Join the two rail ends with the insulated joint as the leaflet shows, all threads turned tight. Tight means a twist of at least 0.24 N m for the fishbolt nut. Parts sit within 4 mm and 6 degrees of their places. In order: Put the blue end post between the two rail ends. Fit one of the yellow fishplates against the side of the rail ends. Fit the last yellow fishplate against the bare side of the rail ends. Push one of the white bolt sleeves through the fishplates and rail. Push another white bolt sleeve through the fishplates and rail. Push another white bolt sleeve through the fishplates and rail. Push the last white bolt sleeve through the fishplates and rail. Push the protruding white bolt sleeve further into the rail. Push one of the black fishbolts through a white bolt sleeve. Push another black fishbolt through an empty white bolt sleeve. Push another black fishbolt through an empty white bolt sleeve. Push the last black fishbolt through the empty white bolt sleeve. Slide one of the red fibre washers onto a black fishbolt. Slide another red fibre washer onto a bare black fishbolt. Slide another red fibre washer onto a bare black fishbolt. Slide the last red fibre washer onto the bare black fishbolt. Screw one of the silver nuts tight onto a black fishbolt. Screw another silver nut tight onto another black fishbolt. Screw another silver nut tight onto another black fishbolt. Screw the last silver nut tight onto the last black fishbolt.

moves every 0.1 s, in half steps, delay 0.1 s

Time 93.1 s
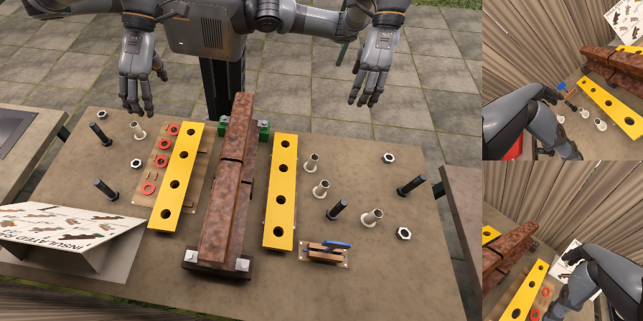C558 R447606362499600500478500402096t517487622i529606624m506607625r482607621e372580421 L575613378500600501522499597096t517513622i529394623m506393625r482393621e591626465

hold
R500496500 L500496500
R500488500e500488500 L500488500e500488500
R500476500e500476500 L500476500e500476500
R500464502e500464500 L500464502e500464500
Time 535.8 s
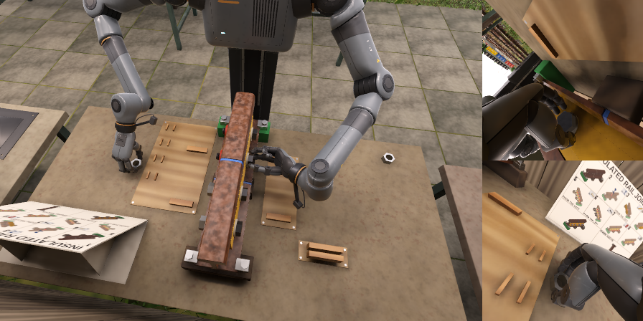C558 R402695366500600500470500404034t517520623i526571624m506571624r487541566e383608467 L508670355401499515486461409047t517485623i526421625m506421624r487460567e599631395

Rt501505500i500498500m500498500
R500498502t502518496i499493498m500494497r500500498
R500490502t503530491i499486497m500488496r500500497
R500480500t503531489i499485496m500486494
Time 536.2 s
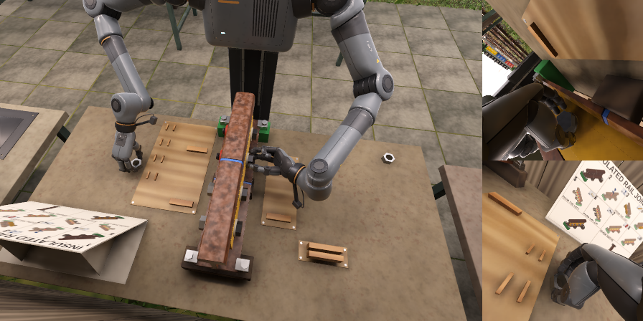C558 R402695367500600500470500404031t517522624i526570624m506570624r487541565e383608468 L508670355401499515487461409047t517485623i526421625m506421624r487460567e599631395

R502468499t503531489i499483495m500484494r500500497
R502460500i499482495r500500497
R502464500
R500474500r500500497
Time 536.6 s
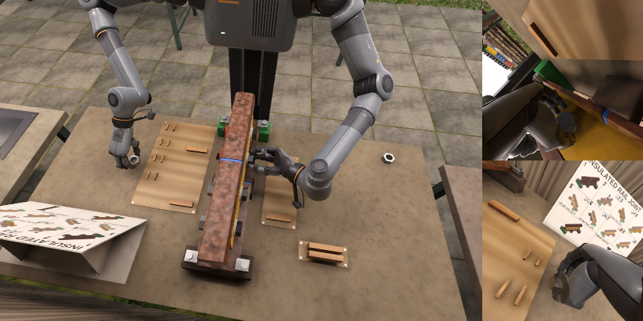C558 R402687367500600500470500405030t517524623i526570624m506570624r487541561e381601468 L508670355401499515487461409047t517485623i526421625m506421624r487460567e599631395

R500486500
hold
Rr500501498
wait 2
Rr500501498
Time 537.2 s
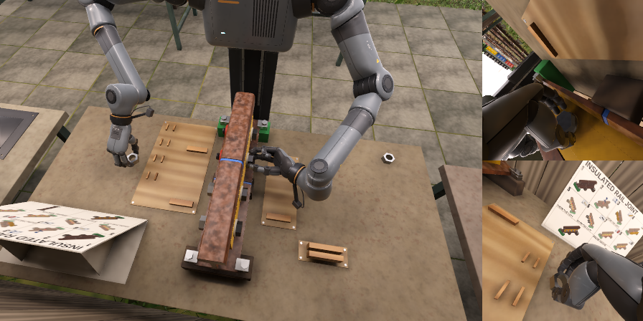C558 R402686366500600500470500405030t517524623i526570624m506570624r487542557e381600468 L508670355401499515487461409047t517485623i526421625m506421624r487460567e599631395

L502500500
hold
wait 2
R505494495499498496500 Lt500495500i500505500m500505500
R513490491495498488500
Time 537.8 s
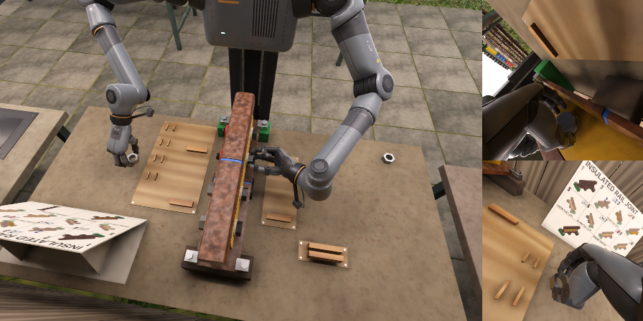C558 R402685366501600500471500404030t517524623i526570624m506570624r486543556e381600468 L508670355401499515487461409046t517484623i526422625m506422624r487460567e599631396

R523482481491496477500 Lt500495500i500505500
R536476474488492468500e496484491 Lt500496500i500505500m500504500
R547468462484490457500e496490491 Lt500501500i500505500m500504500
R556466459482490450500e497498487 Li500505500m500504500
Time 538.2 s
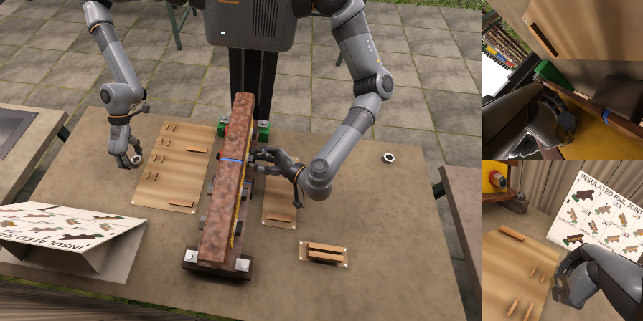C558 R409682361519598493475498403030t517524623i526570624m506570624r486543556e381598467 L508670355401499515487461409036t517480624i526428625m506427624r487460567e599631396

R560466458479490445500 Li500505500m500504500
R563468462477488443500 Li500499500m500504500
R569472474478488441500 Li500499500m500504500
R569478487478488441500 Lm500502500
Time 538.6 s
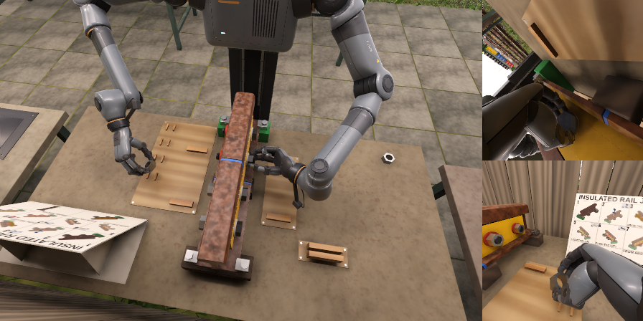C558 R426673352562576482481491402030t516524623i526570624m506570624r486543556e380598461 L508670355401499515486461409035t517482624i526430625m506432625r487460567e599631396

R572486500478488441500 Lt501487498i499508498m500505498r500500498
R573492512478488441500 Lt502475495i499514497m500510496r500500497
R577500524477490443500 Lt503467490i499518495m500515494
R576504532479490445500 Lt502475494i499513497m500511496r500500497
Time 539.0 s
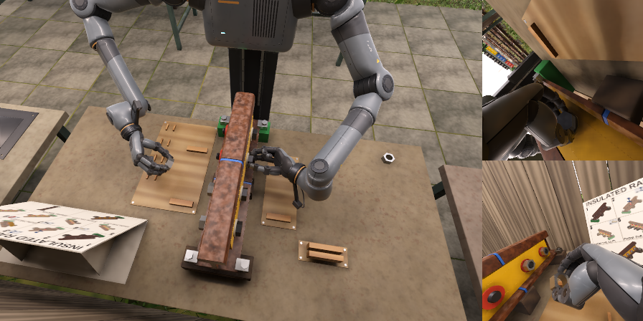C558 R443670354589540478484483403030t516524623i526570624m506570624r486543556e381606456 L508670355401500515487461409031t517479623i525432625m506433624r487460564e599631396

R574506535480488448500 Lt502479495i499512497m500510497r500500497
R568504532481490452500 Lr500500497
R558506523487492464500 Lr500500497
R548506514490494475500
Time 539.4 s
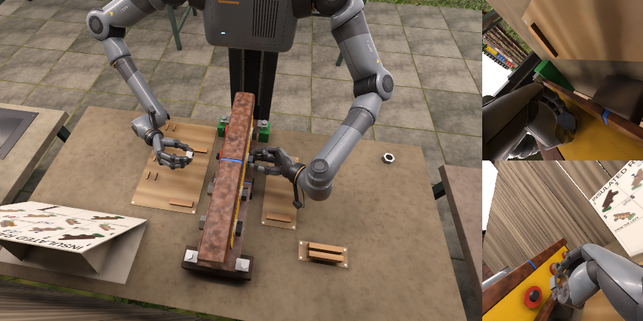C558 R456670360598507482484476404030t516524623i526570624m506570624r486543556e386617454 L508670355401500515486461409031t517479623i525432625m506433624r487460561e599631395

R538506506493496486500 Lm500510496r500500497
R529506501
R516502500500500498500
Lr500499499
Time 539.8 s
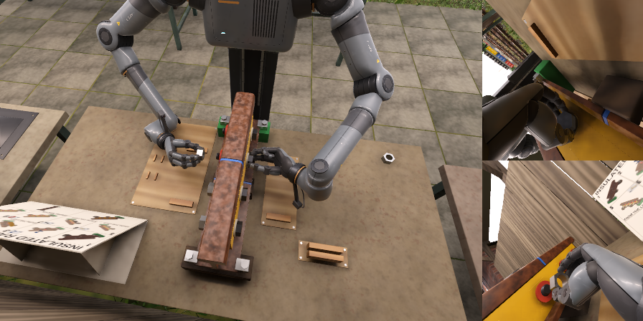C558 R464671361599498484484474405030t516524623i526570624m506570624r486543556e390625452 L508670355401499515487461409031t517479623i525432625m506433624r487460558e599631395

hold
R498500500
R500500500 Lr500499499
R511500499500500502500
R524498496
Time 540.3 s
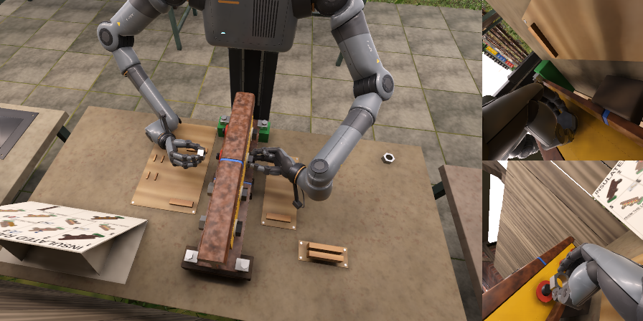C558 R464671361599497484483474405030t516524623i526570624m506570624r486543556e391626452 L508670355401499515487461409031t517479623i525432625m506433624r487459558e599631395

R534498494
R539498493
R536498495
R528498497
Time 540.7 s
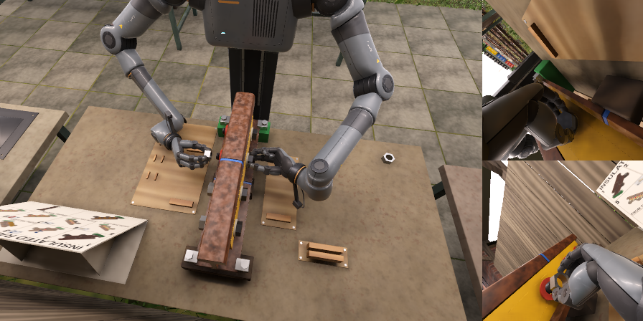C558 R472671360599498484484474405030t516524623i526570624m506570624r486543556e393629452 L508670355401499515487461409031t517479623i525432625m506433624r487458557e599631396

R521498497
R517498498
R513500497
R509500498
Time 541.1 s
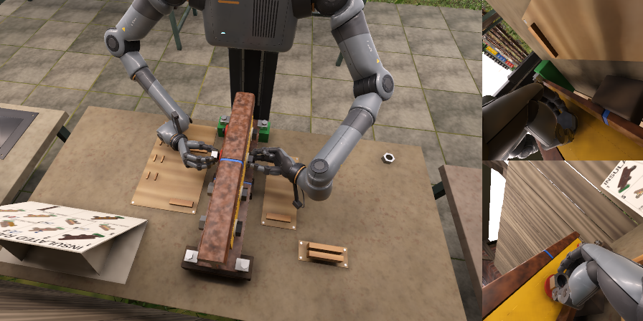C558 R476670359599498484484474405030t516524623i526570624m506570624r486543556e395631452 L508670355401499515487461409031t517479623i525432625m506433624r487458557e599631396

hold
R502502500
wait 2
R502502499532500496500 L500500500470500503500
R504502499564500492500 L498500500440500507500
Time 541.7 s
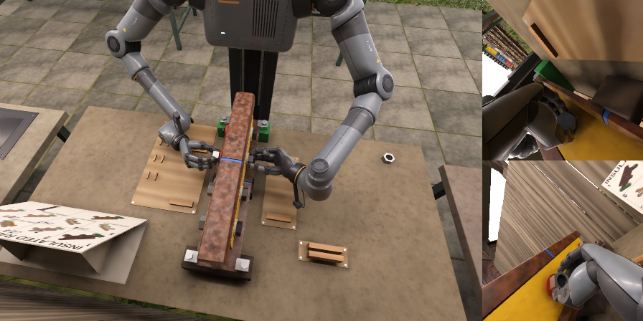C558 R477670359599498484484474405030t516524623i526570624m506570624r486543556e395631451 L508670355401499515487461409031t517479623i525432625m506433624r487458557e599631396

R504502501582498488500 L500500500423500511500t503475493i499514496m500510496r500499499
R502502499590496486500 L499500498418500514500t503476494i499513497
R502502499597496485500 L499498498412502515500t503473493i499514496m500511496
R502502500600498486500 L498498500408500514500t503470491i499516495m500513495
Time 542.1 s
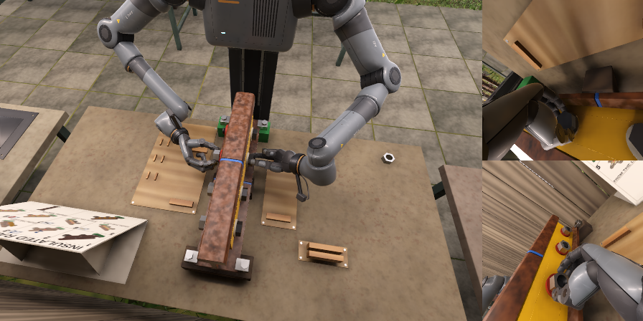C558 R477670359599498484485528405030t517523623i526569624m506569624r486543556e389624455 L508670355401499515491421440030t517479623i525432625m506433624r486457556e607630403

R502502500603498485500e469432445 L498498500404500513500t503469490i499517495
R500504500605498485500 L498498500403500515500
R497506497607498486500 L497498497401500516500
R498504500609498484500 L498498500399500517500
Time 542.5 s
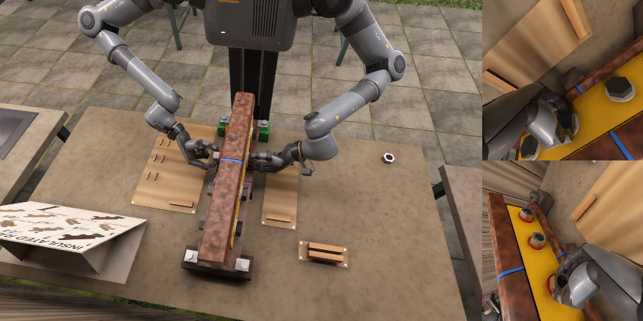C558 R477671359599499484494591459030t516522623i525568624m506569624r486543556e383608442 L508670355401500516502401513030t518479623i525432625m506433624r486457556e615630421

R498502500610498483500t505533489i499486496m500486495 L498498501399500517500
R498500500607498484500 L498498501401500516500
R499498498590496486500 L500498502416500514500e503500530
R500500498571498489500 L500500502435500512500
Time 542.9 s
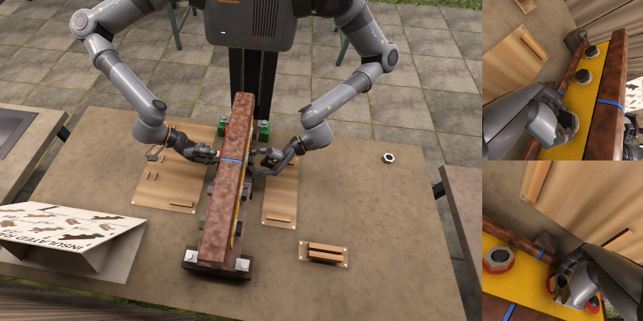C558 R477671359599499484505596527030t516522623i525568624m506569624r486543556e385609432 L508669354401500516511430570030t518479623i525431625m506433624r486457556e615633432

R500500498560498491500 L499500504444500510500e477528533
R498500500562500491500 L499500504444500510500e426572580
R498500500568500491500 L499498504437500511500t502472491i499516495m500512495e384588598
R499500498573500488500 L499500506431502511500i499517495m500513495
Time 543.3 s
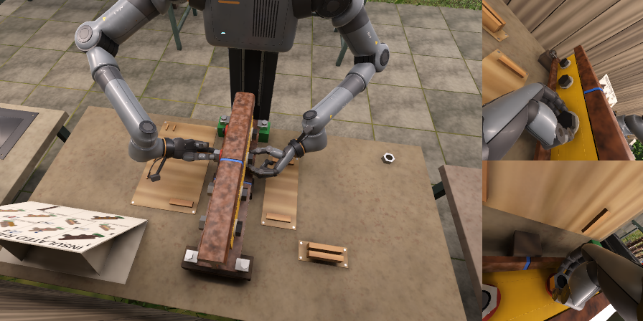C558 R477671359599500485511571569030t516523623i526569624m506569624r486543556e390613423 L508669354401500515514469594030t518479623i525431625m506433624r486457556e609639441

R499500498576500486500 L500500506429502511500t502470490i499518494
R499500498571502489500 L500500506433502510500m500514494
R499500498545502493500 L500500506457502508500
L500500506483502504500
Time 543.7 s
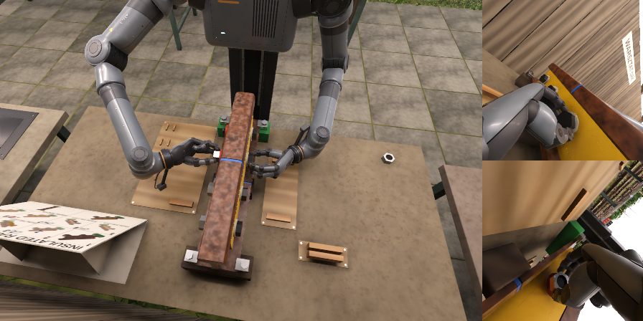C558 R477671359599500486514525596030t516523623i526569624m506569624r486543556e398618414 L508669354401500515514519597030t517478623i526431625m506432624r486457556e586651452

hold
hold
R498502500498502501500t504525493i499488497m500489496 L499500504502502499500t502478494i499514496m500512496
R498502500496502501500t501509498i500496499m500496499 L499500504505502497500t501492499i500505499m500504499
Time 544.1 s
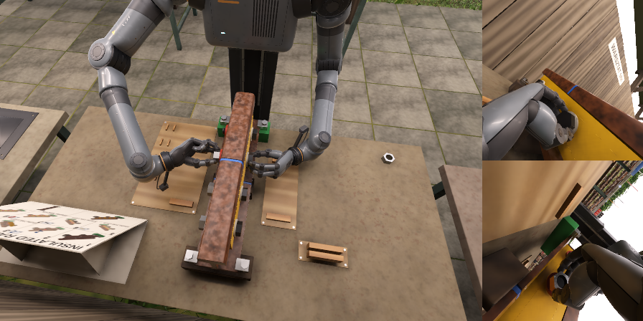C558 R477671359599499486514517598030t516523623i526569624m506569624r486543556e400619413 L508669354401500514514526596030t517478623i526431625m506432624r486457556e583653451

R498502500494502500500t500499500i500501500m500501500 L501502504507502498500t500501500i500499500m500499500
R498502500489502501500t500499500i500501500 L501502504511502499500t500501500i500499500m500499500
R496502499466502506500t500499500i500502500m500502500e478482515 L501502502534502494500t501502500i500498500m500499500
R494500500442502510500t500498500i500502500m500502500 L504500501558502490500t501502500i500498500m500499500
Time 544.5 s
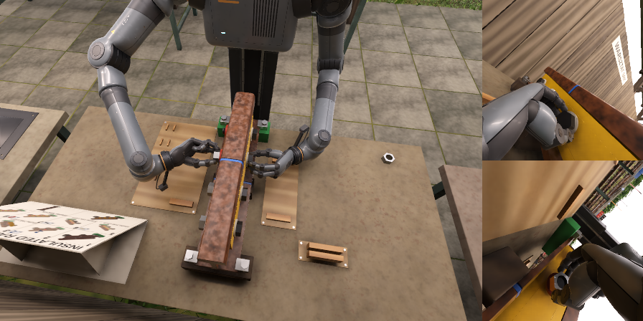C558 R477671359599499486514522596034t516520623i526571625m506570624r486543556e399618414 L508669354401500514514521597034t516479623i526429625m506429625r486457556e584652452

R495498503433502512500t500494500i501505500m500506500r500499502 L506500501569502489500t501505500i500495500m500495500r500501502
R495498503433500512500t500493500i501506500m500507500r500499505 L506500501569500489500t500506500i501494500m500493499r500501505
R496498499435500510500t500494500r500497506 L504500499567500490500t500504500m500493499r500500506
R496500499438500509500t500499500r500498506 L503500497565500490500m500497500r500501505e567444441
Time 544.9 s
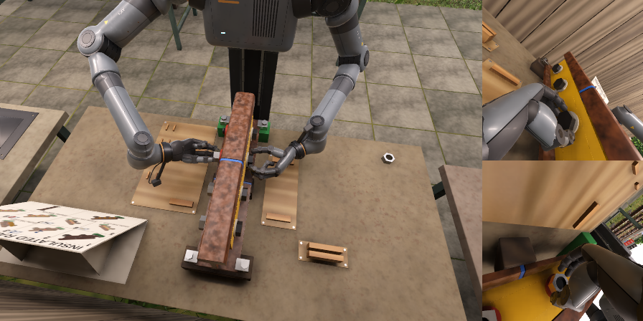C558 R476671359599500485511564576043t516515624i526575625m506575624r487542558e391613421 L509669355401500516515475596043t517483623i526424625m506425625r487458558e605642445

R498500500440500509500i500501500r500499505 L503500497565500490500r500501505e526476470
R498498500433502512500t500502500r500500504 L500500498569498489500r500501504
R500500502418502514500 L500502500584498486500t500499500m500501500r500501504
R500500502405500515500 L502500499597498485500
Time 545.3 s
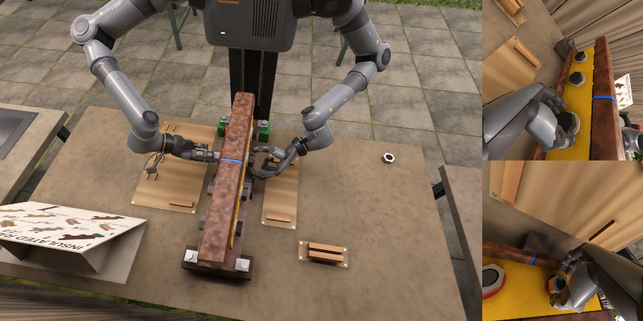C558 R475671359599500486506592538047t517514624i526577625m506578624r487540565e386609430 L509670354401500516512432572047t517485623i526422625m506421625r487459564e613635436

R500500500399500516500e482484555 L502502499605498484500
R499500498399502516500r500500501 L500504498607500484500
R499500498399502516500 L496502499605500484500
R500498502400500514500 L496500501603500485500m500498500
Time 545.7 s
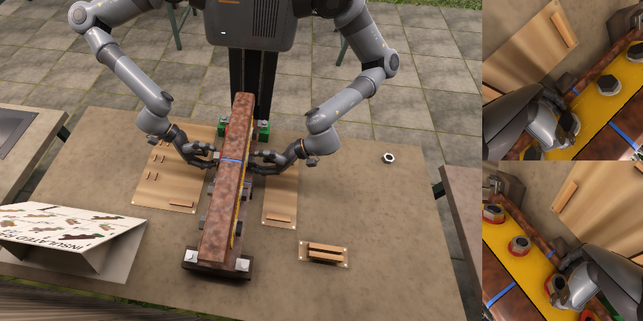C558 R475671358599501486493590458047t516515624i526577625m506578624r487540566e382608444 L510670354401500515500400497046t517484623i526422625m506423624r487460567e612632416

R503496505402500512500 L495498503600500486500e465492417
R501500502406502513500 L495498503598500488500
R502504500412504513500 L496498501592500488500m500501500
R502504499417502512500 L494500500587502489500m500501500
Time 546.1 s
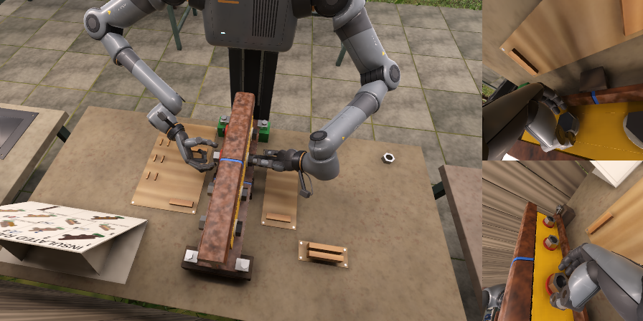C558 R476670359599501486487547413047t516515624i526577625m506578624r487540567e386617452 L510670355401500514491422438046t517484623i526422625m506421624r487460567e607631404

R502504499423502511500 L494500500579502489500
R502504499438502509500 L494498500562500491500
R502504500468500504500 L498498501534500494500
hold
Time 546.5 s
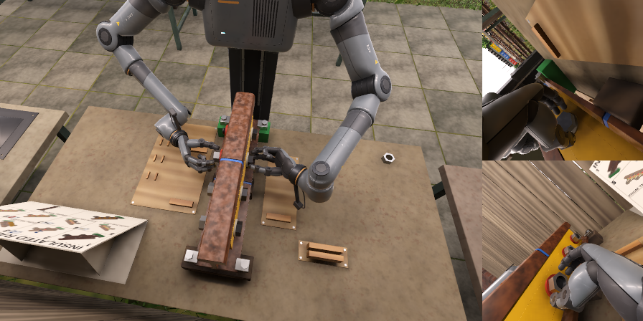C558 R476670359599501485485492401047t516515624i526577625m506578624r487540567e391626452 L509670355401500515486469406046t517484623i526422625m506422624r487460567e598632395

L500500502
R500500500
hold
hold
hold
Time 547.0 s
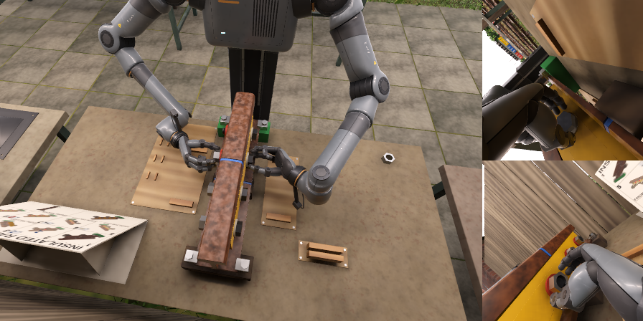C558 R477670359599501485485488402047t516515624i526577625m506578624r487540567e392627451 L509670355401500515485474405046t517484623i526422625m506422624r487460567e597633395

R499500498
hold
hold
hold
Rt500505500i500496500m500496500 L500500500498500501500t500496500i500505500m500504500
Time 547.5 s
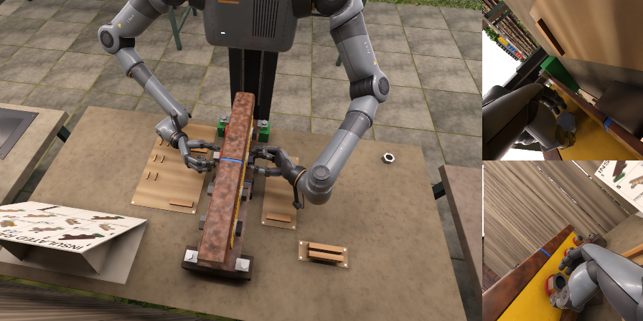C558 R476670359599501485485489402047t516515624i526577625m506578624r487540567e392627451 L509670355401500515485474405046t517484623i526422625m506422624r487460567e597633395

R502500500504500499500i500495500m500495500 L500500502496500501500t500495500
R502500500507500498500t500505500 L498500501494500500500i499506499m500505500
R501500502506500500500t500504500i500495500m500495500 L498500501494500500500t500496500i499506499m500505500
R502500500506500500500t500504500i500495500m500495500 L498500501494500500500t500501500i499505500
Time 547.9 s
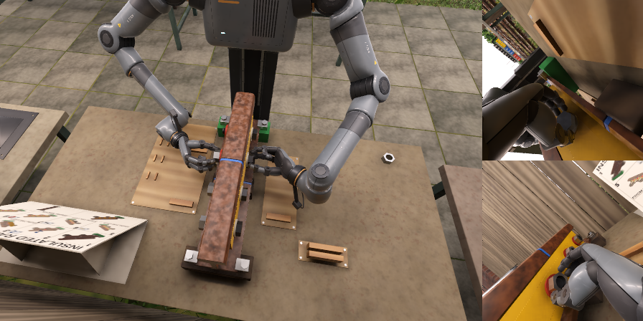C558 R477670359599500485485492401038t516519624i526573625m506574624r487540567e391626451 L508670355401500515486470406037t517480623i526427624m506427624r487460567e597633395

R502498500506500500500t500504500m500495500 L498500501494500500500m500504500
R502498500504500499500t500499500i500495500m500500501 L498498501493500502500i500498500m500504500
R500500500504500499500t502511498i500496499m500496499r500501499 L500498502493500502500m500504500
R500500500506500500500t503524494i499490497m500490496r500500497 L500500500494500500500m500504500
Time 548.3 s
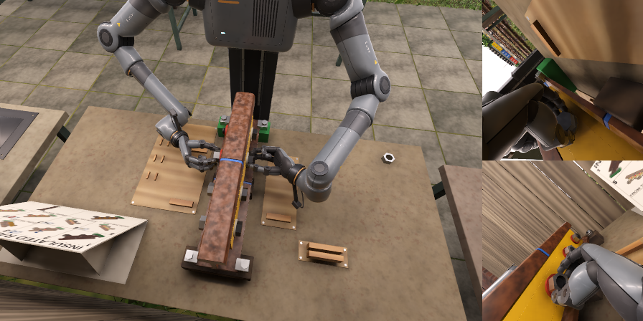C558 R477670359599501485485496401034t516520624i526569625m506571625r487540567e391626451 L508670355401500515486466407035t517482623i526429625m506432624r487460567e598633396

R502500500511500499500t504534489i499486496m500485494 L500500500489500501500m500502500
R500500500533500494500i499485496m500485494r500500497 L500500500468500504500t501487498i500506499m500504498r500500499
R500500500556500490500t504532489i499484495m500484494r500500497 L500500498442500508500t502475494i499512497m500509496r500500497
R502500500573500490500r500500497 L500498498425500512500t502466490i499516496m500514494
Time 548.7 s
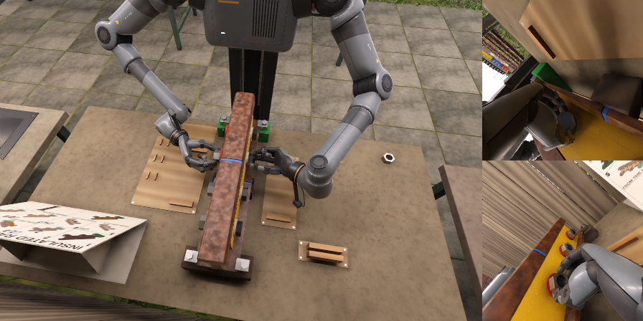C558 R477670359599500485485514402030t515523623i525569624m506570624r487540563e390624452 L508670355401500515487450415032t518480623i526430624m506433624r487460566e600632397

R500500500581500490500r500500497 L502500500418500512500t502469491m500515494r500500497
R500500500588500487500 L502500500412500513500t501469490i499514496m500517493r500500497
R502502500592500486500r500500497e482462466 L500500500408500514500i499514497r500500497
R500504500594500487500 L500498500403500515500r500500497
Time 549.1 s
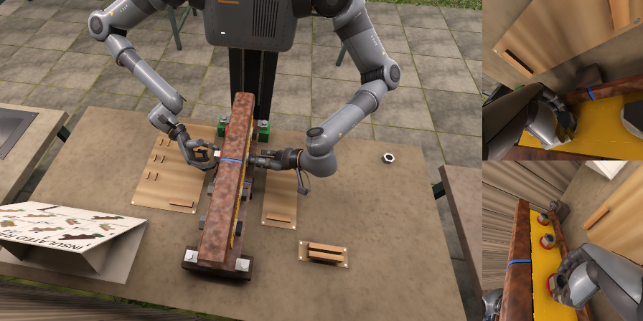C558 R477671359599500485490575435030t515523623i525569624m506570624r487540560e385616451 L508670355401500516495405468029t518478623i525432624m506433624r487460562e610631410

R500504498597500485500 L500498500401500516500i499513497r500500497
R500504500601498484500r500501499 L500498500399500517500
R500504500601498484500 L500498500397500517500r500499497
R500504500599498486500 L500498502397500517500
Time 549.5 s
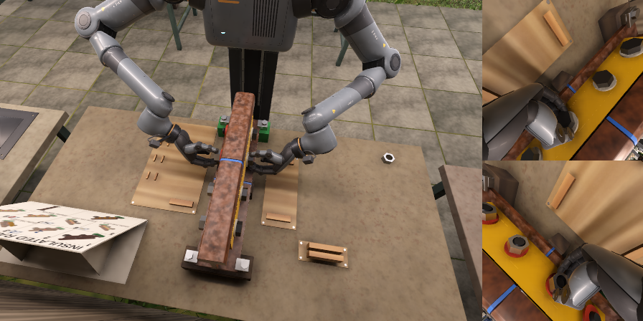C558 R477671359599499485501600502030t515523623i525568624m506569624r487541558e385611438 L508670354401500516506409541029t518478623i525432624m506433624r487459559e614633427

R499502498597498485500t507533489i499485496r500501499 L500498502401500516500e499510562
R499502498582498488500 L500500502418500514500
R500502498564498492500 L500500502435500512500i499514496r500499499
R500504498556500492500 L500500502444500510500e472528536
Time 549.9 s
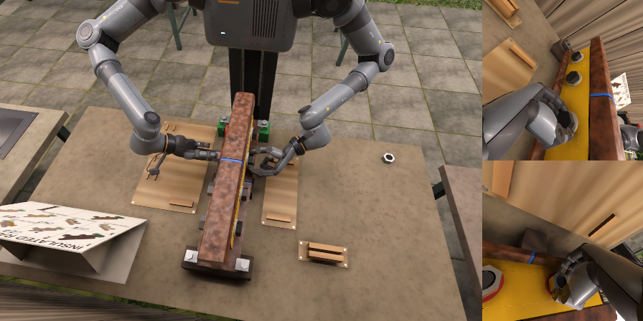C558 R477671359599499485508583555030t516523623i525568624m506570624r487542557e388614429 L508669354401501516513446583029t517478623i525432624m506433624r487459557e614634435

R499504498556500492500 L500500502442500510500e422566573
R499504498560500491500 L499500504437502511500t501473492i499511497m500515494r500499500e388580585
R499504496565500490500 L499500504433502512500t500479495i499509498m500513496
R499506496569502489500 L501500502429502511500t501478494m500513495
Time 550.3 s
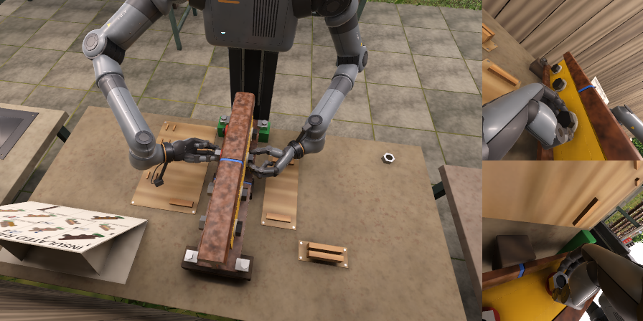C558 R477671359599499486513552585030t516523623i525569624m506570624r487542557e394617421 L508669354401500515515488598029t517478623i525432624m506432624r486457556e601645447

R500504498562502491500 L501500502433502510500t501474492i499511497m500515494
R500504498536500495500 L501500502459500506500t500479494i499509497m500513495
R499506498513500497500 L500500502485500502500t501476493i499511497m500514495
Lt502473492i499512497m500516494
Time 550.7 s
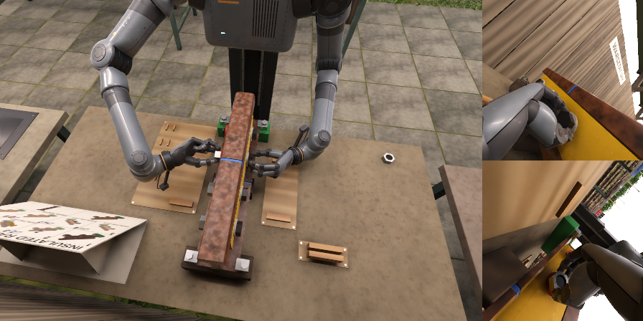C558 R478671359599499486514518597030t516523623i525569624m506570624r487542557e400621415 L508669354401500514514526596030t517478623i525432624m506432624r486457557e582653452

Lt502469490i499513496m500517493
Rt504523494i499488497m500489496r500501500 Lt501478494i499509497m500512495
R499504498498502501500t501507499i500497499m500497499r500501500 L500502502502502499500t500494499i500503499m500504499
R499504498495502503500t500499500i500501500m500501500r500499500 L500502502504502499500t500501500i500499500m500499500
R498504500493502502500t500499500i500502500m500501500r500499500 L500500502504502499500t500502500i500499500m500499500
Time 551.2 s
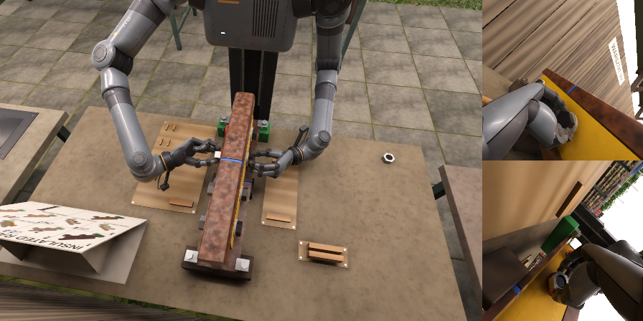C558 R478671359599499486514518597031t516522624i526569624m506570624r486542557e400621414 L508669355401500514514526596030t517478623i526431624m506432624r486457557e582653452

R498504500487502503500t500499500i500502500m500502500 L500500500509502498500t500502500i500498500m500499500
R498504500464502505500t500498500i500502500m500502500 L502500500528502495500t500503500i500498500m500499500
R496500501438500509500t501494500i501506500m500506500r500500502 L504500499548500491500t500505500i501493500m500493500r500501502
R493498502420500513500i501507500m500506500r500499505 L506500500558500490500i501491501m500491500r500501505
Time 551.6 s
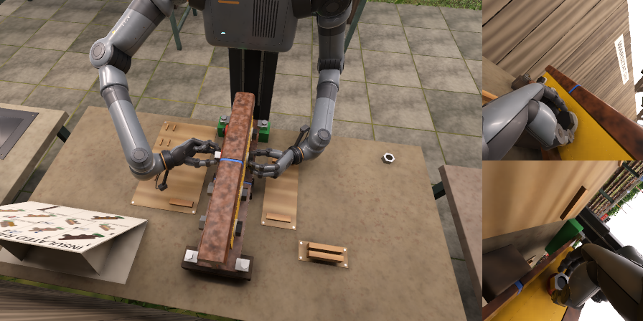C558 R477672359599499485515531594036t516520624i526572625m506572625r487541557e398620417 L508669354401500516515515598035t516481623i526429624m506429625r486457557e586651452

R493498502416500516500t501496500i500505500r500498506e457466549 L508500500563500489500i501492501r500501505e605446459
R496498499416500516500t500499500r500499506 L507500498565498490500i500498500m500497500r500501505
R497500497416500514500r500500505 L505500497567498490500r500501505
R498500500410500514500 L500498498570498491500i500502500m500501500r500501504e549460455
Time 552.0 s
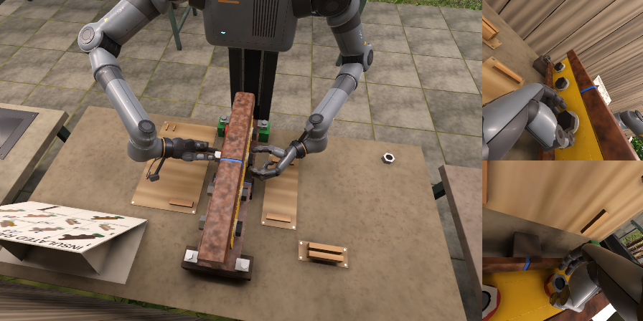C558 R476671359599500486508580559047t517515624i526578625m506578625r487540563e389614426 L509669355401501516515470594048t516485623i527420625m506421625r487458562e607641444

R498498501401502514500r500500502 L500498500575498488500r500501503
R500498502397502515500r500500501 L500500500580498487500
R500498500397502517500 L500502498582498488500
R500498498397502517500 L501502496580498487500
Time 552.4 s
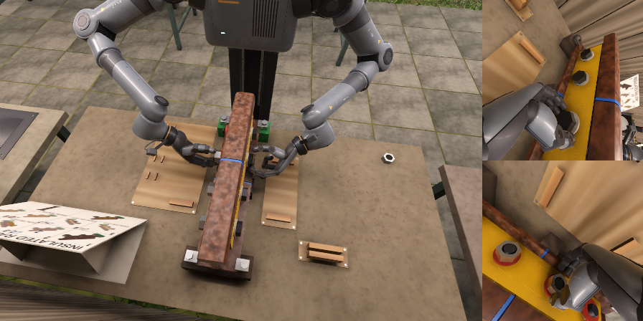C558 R476671359599500486499600491047t517515624i526578625m506578625r487540566e384611440 L510669355401500516510424565047t516485623i526422625m506422625r487460566e614635435

R500498500397500515500 L500504498580500487500
R502500500400500514500 L498504501579500489500
R500502500402502512500 L497500503577500491500m500498500
R500504500406502513500 L495500503573500490500
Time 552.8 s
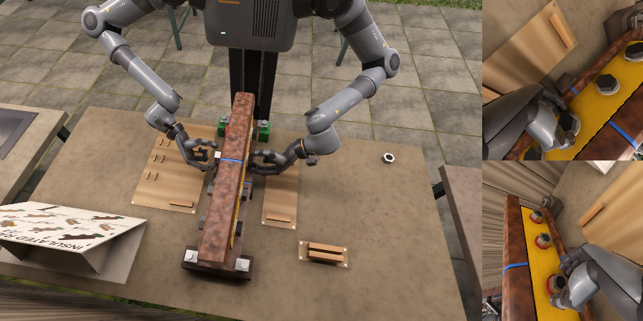C558 R476670359599501486488558419047t517515624i526578625m506578625r487540566e386618452 L510670354401500515501400505046t516485623i526422625m506423624r487460566e613632419

R500504500410502512500 L496500501568500491500m500498500
R502504499418502512500 L494500500564502492500
R504504499427502510500 L489500501556502492500
R504504501451500506500 L492498500536500495500m500501500
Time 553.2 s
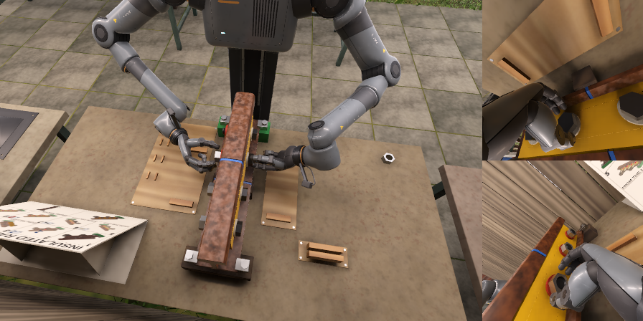C558 R477670359599501485485496401047t517515624i526578625m506578625r487540566e391626450 L509670355401500515493410457047t516485623i526422625m506421624r487460566e608632408

R501502502481500501500
L500498502502500500500
hold
hold
